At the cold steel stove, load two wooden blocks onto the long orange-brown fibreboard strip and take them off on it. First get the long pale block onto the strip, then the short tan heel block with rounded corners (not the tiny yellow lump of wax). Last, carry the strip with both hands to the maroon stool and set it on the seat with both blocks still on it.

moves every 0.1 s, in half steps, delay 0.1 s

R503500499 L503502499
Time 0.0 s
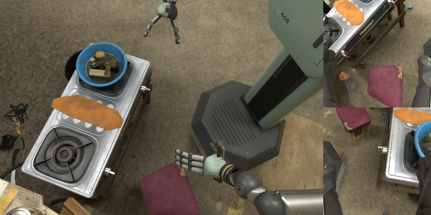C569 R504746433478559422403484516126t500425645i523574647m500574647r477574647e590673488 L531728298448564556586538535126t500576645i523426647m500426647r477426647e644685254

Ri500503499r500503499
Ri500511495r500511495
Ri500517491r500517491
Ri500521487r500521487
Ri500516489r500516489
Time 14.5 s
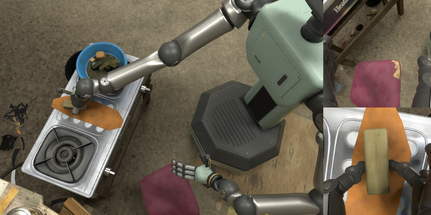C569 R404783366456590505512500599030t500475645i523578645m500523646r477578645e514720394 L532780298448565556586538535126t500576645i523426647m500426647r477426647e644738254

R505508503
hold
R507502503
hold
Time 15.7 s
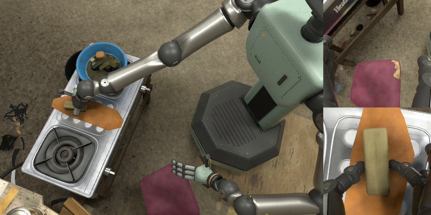C569 R404785366456590505512500599034t500473645i523578645m500525646r477578645e514720393 L532781298448565556586538535126t500576645i523426647m500426647r477426647e644738254

Rt500493500i500508496m500507500r500508496
Rt500492500i500514492m500507500r500514492
Rt500495500i500518489r500517489
Ri500515489r500515489
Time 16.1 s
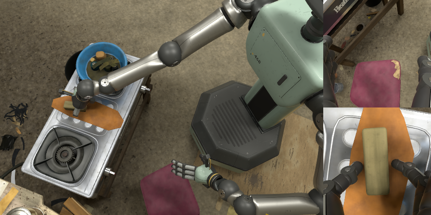C569 R404785366456590505512500599046t500467645i523588640m500531647r477588640e514720394 L532780298448565556586538535126t500576645i523426647m500426647r477426647e644738254

Ri500510492r500511491
Ri500506495r500507494
Ri500504496r500504497
hold
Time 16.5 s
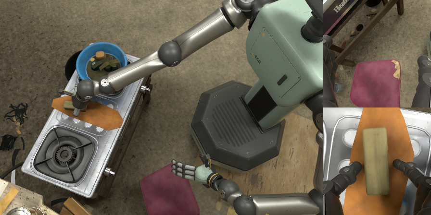C569 R404785366456590505512500599049t500466645i523601630m500533647r477602630e514720394 L532780298448565556586538535126t500576645i523426647m500426647r477426647e644738254

hold
R506480501i500501499
R509458500i500501500
R513434506500498500500i500500501
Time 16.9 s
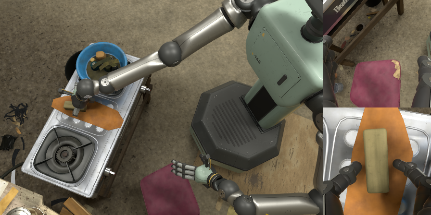C569 R404782366456590505512500599049t500466645i523602629m500533647r477602629e515720394 L532781298448565556586538535126t500576645i523426647m500426647r477426647e644738254

R518420517501498498500t500501500i500500501m500499500
R526430543500496496500
R533450568501494494500r500501499
R534472588500492491500i500501499r500502498
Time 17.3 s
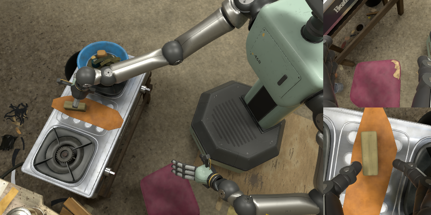C569 R408767372458591504509500600048t500466645i523601630m500532647r477601630e517726399 L532781298448564556586538535126t500576645i523426647m500426647r477426647e644738254

R534486593501490489500i500502498
R534494593501490489500
R536496594500490491500
R537494592500490491500
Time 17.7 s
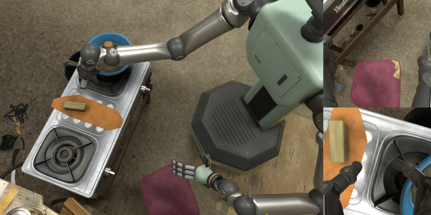C569 R417764395464593500501500600047t500467645i523601631m500532647r477603629e524736411 L532780298448565556586538535126t500576645i523426647m500426647r477426647e644738254

R534494593502490490500r500499501
R534494593502492490500
R535494591500492491500
R535494591500490491500
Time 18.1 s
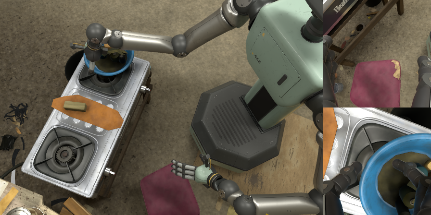C569 R423763413470595499495500600047t500467645i523601631m500532647r477603629e526739416 L532780298448565556586538535126t500576645i523426647m500426647r477426647e644738254

R533494586500490491500
R525496569501494494500
R518496546502496496500
R511496523502498496500
